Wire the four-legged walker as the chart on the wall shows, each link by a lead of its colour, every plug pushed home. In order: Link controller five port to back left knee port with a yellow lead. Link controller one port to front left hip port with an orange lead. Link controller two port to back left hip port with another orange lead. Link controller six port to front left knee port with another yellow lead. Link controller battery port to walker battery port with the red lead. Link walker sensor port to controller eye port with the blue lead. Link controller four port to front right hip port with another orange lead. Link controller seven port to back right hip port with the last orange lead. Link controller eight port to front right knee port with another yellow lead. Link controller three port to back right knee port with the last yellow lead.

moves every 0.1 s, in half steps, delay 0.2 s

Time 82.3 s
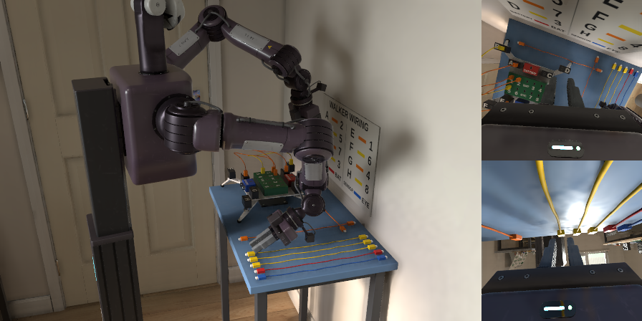C523 R507693542418554481523499403019e542596510 L558633612524596512546500411019e479541640

R496508501500498500500
hold
hold
hold
R498498498502500500481
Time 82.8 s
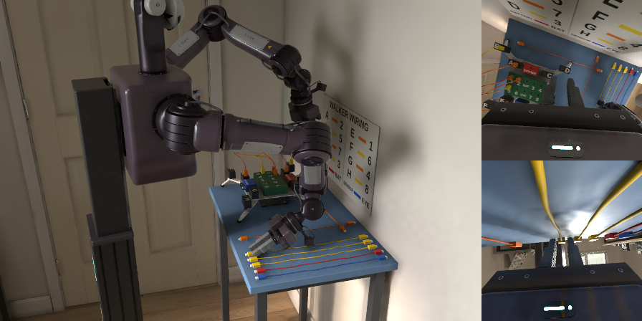C523 R507695543418554480524499403019e541598512 L558633612524596512546500411019e479541640

hold
hold
hold
hold
hold
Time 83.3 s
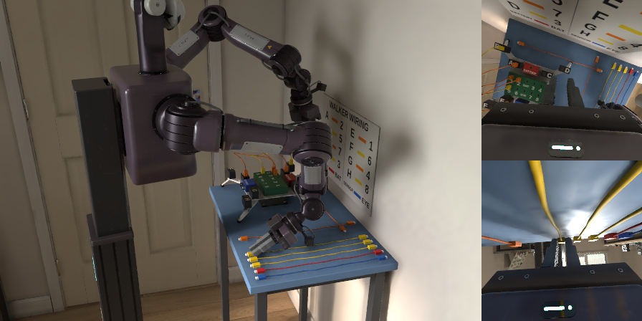C523 R507695542418555480524500403012e541598511 L558633612524596512546500411019e479541640

R498492500
R498478498
R501460496499500496500e506466487
R506446491502496489500
R512452488505492483500
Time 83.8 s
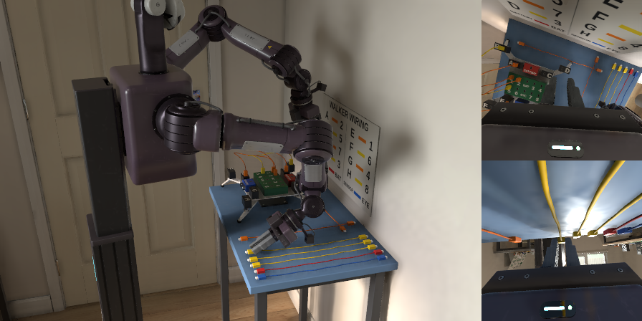C523 R507690542419556480524500403012e542594508 L558633612524596512546500411019e479541640

R518472487508488474500
R522486484509486470500
R522492486511486470500
R522492486511486470500 L505506491502502498500
R522492484513484467500 L514518475505508491500
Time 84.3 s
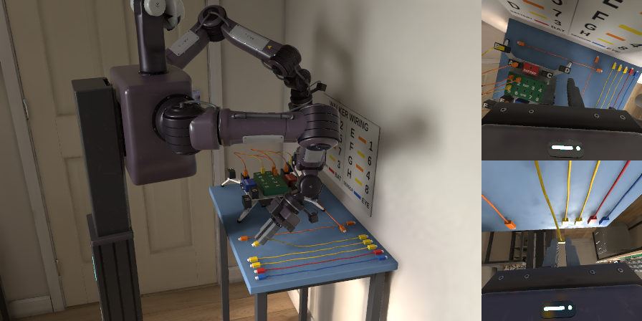C523 R513683538437575478534500406012e542582497 L558633612524596512546500411019e479541640

R524494484515484469500e492468465 L527532457507512484503
R524494484515486471500e490468465 L540542440509516480500
R524492484515484471500e488482457 L547550433510518478500
R524492484515482471500e487500448 L549552430510518474500
R522494484516480473500 L549550430508518474500
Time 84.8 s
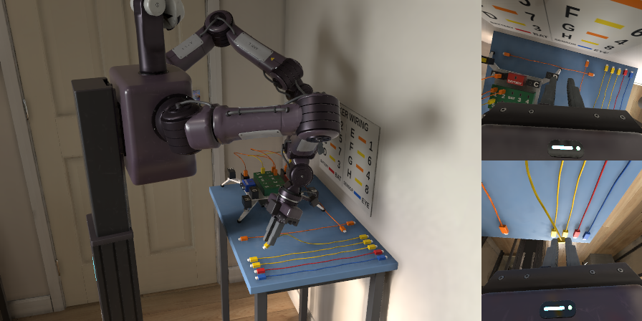C523 R520681534465592482548501412012e539574486 L567643599539591515534501406022e487547631

R522496484516480475500 L547550431506520475500e541562466
R522496486516478477500 L547550433505520473500e539578479
R522496486517476479500e475510441 L547552435505518473500e535590482
R524496484517474481500e467522431 L544554439505516473503e530598485
R521496482517474483500e461528428 L539560444504512475500e522604486
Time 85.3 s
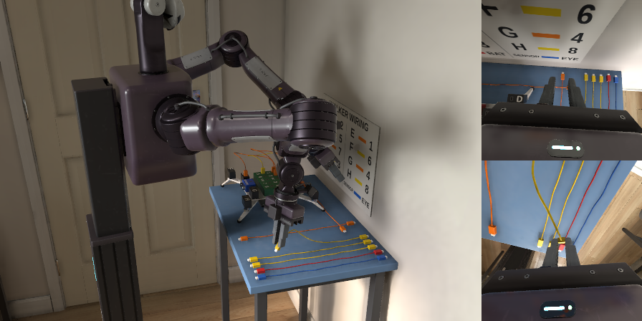C523 R527680529491599493565500424012e533574470 L581658580562578511517500401022e497564622

R522496484517474483500e453530427 L534564453502508477500e516604485
R522498484517472483500e444532427 L530566462502506477500e508604486
R522498484518472485500e437532428 L525568467502504477500e500600480
R524496484518472487500 L521570472502500479500e493598473
R520496486519474491500 L516560477501500484500e490584467
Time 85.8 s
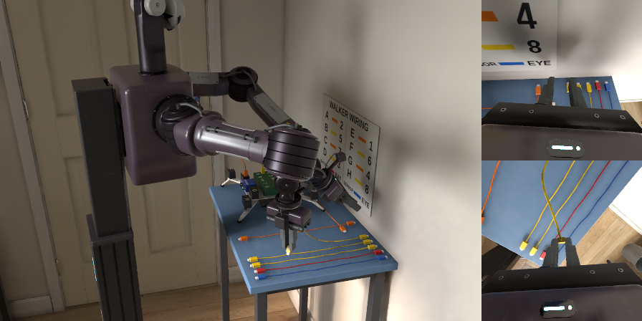C523 R533680524507599510583500444012e518583450 L591676567577563508510500400025e501592617

R514498489515480493500 L512546486502500487500e489560471
R507498495509488494500 L507528493500500490500e491540481
L502512500
hold
hold
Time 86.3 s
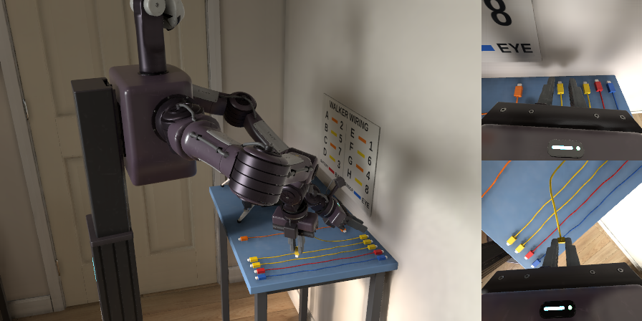C523 R537680521511597522591500457012e506586441 L594687562583554509511500401025e498606612

R498500500
hold
L496498501500502500494
L496502501
L498508502e495516497
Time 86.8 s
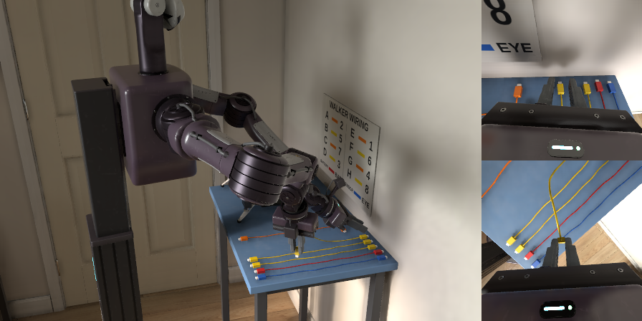C523 R537680521510597522590500457012e506586441 L594687562583555508510500400025e498606612

L498516500500502500500e493522495
L496520501e493522495
L496520501500502498500e493522493
L496518501500502500500e493522493
L496514501500502500500e493518493
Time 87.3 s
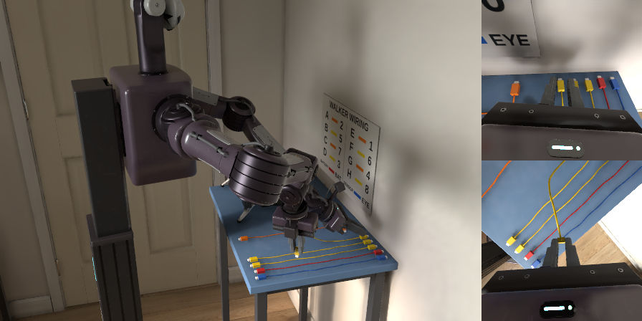C523 R537680521510597522590500457012e506586441 L594692562584554507508500400019e497610612

L498510502e495516493
Le497510494
L496498501
L496498501
L498498500500500500481
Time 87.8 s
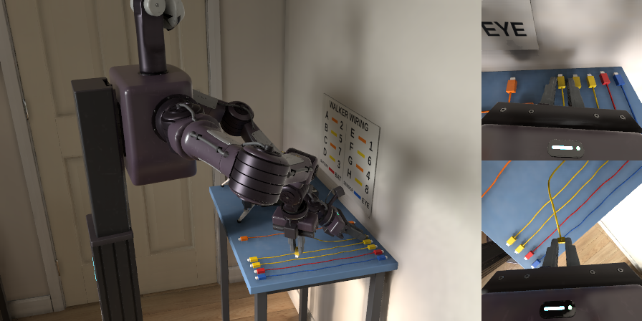C523 R537680521510597522590500457012e506586441 L594695562584554506507500400019e496613611

hold
hold
L496498503
L496496503
L492484501e500502510
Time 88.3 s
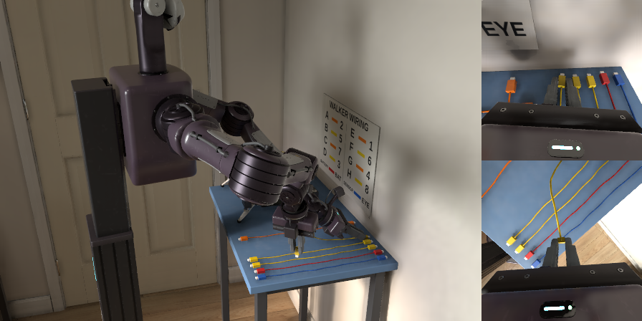C523 R537680521510597522590500457012e506586441 L594695562584554506507500400012e496613611

L486468500e500500524
L479452506498496502500
L470440515499492508500
L462444535499486516500
L457452554496480523500
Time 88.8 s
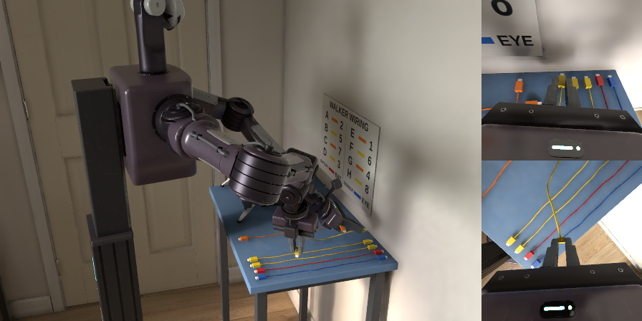C523 R537680521510597522590500457012e506585441 L590685563582557508510500401012e496610620

L457458565495476527500
L457460567493474528500
L455462565493474528500
R498496500 L456464563493476528500
R497490507502496500500 L465470553492480522500
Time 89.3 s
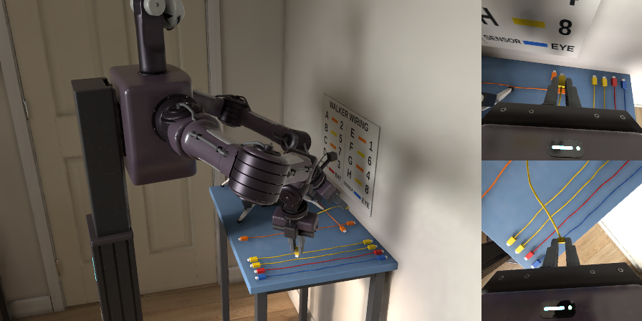C523 R537680521510597522590500457012e506585441 L579673580563575520531499405012e492614632

R498486514504492499500 L472480539495486515500e504494497
R499484518504492497500 L475484531496488513500e510484496
R499482518504492497500 L478480524494488513500e521442506
R501468530506486497500 L472476535491486516500e527388526
R503450550511476496500 L461466558490480522500e518368535
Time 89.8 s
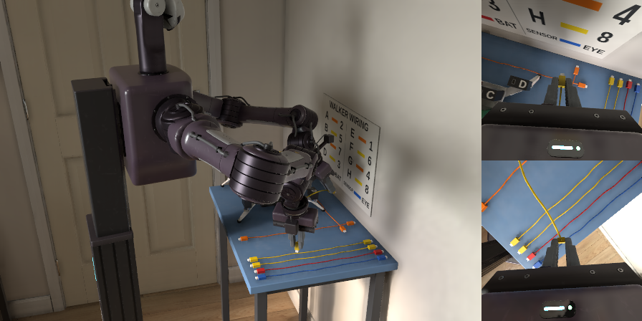C523 R538677525510596525593500463012e507585441 L572667590548585522544499410012e493610633

R502438567516468497500 L454462571486474525500e503380538
R501436573516468497500 L452460571484474525500
R498440580514470498500 L449462566482474525500e480422536
R493448589512474498500 L446464560482474524500e474428537
R488460595510482500500 L441466559481474520500e469446542
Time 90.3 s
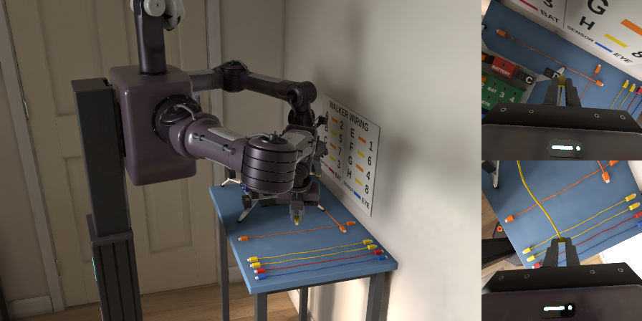C523 R539661542504592539599500490012e514581446 L560657607524595518562499422012e492581645

R483470600508488501500 L433472557481472518500e460450548
R480476603506490499500 L426478552483472517500e453452547
R478480603504492499500 L419482545482472515500e447454546
R480482603504494499500 L414484542482470513500e436456550
R479482601506494499500 L412486540482470511500e429460549
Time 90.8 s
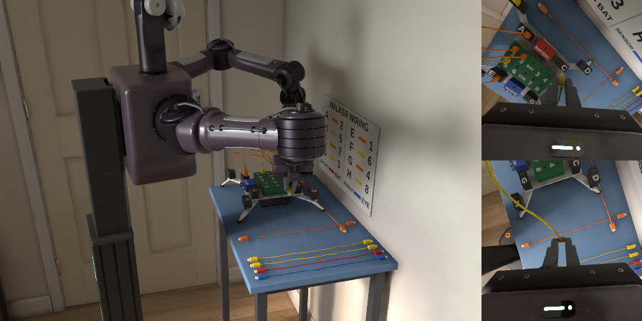C523 R535653570499589545600500502012e531573467 L542650622505600506581499441012e479566659

R477482601504494499500 L410486540480470512500e421464546
R477482601504492499500 L409486538479470510500e413472546
R479482601504492499500 L409488538479468508500e407496549
R479480601504494501500 L409488538479470508500
R479482601504494501500 L412490540481470507500
